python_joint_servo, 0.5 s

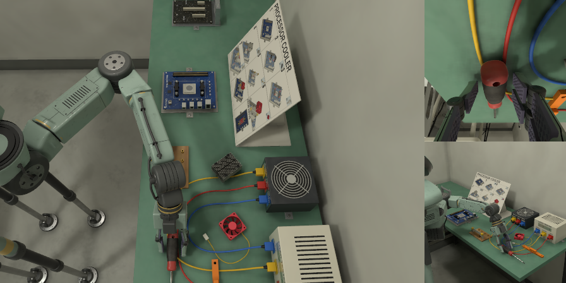R joints -58 92 89 129 -104 -62 24, 595 -166 827, -2 -50 -87, 100 -3 0, 50. Torso joints 611. Camera 668 -338 1745, 5 48 -87, 100 -4 3
arm.servo_j([-1.005, 1.598, 1.552, 2.244, -1.807, -1.087, 0.417])
arm.gripper.move(0.050)
torso.move(0.611)

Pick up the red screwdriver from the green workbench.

arm.servo_j([-1.006, 1.598, 1.552, 2.246, -1.805, -1.086, 0.415])
arm.gripper.move(0.020)
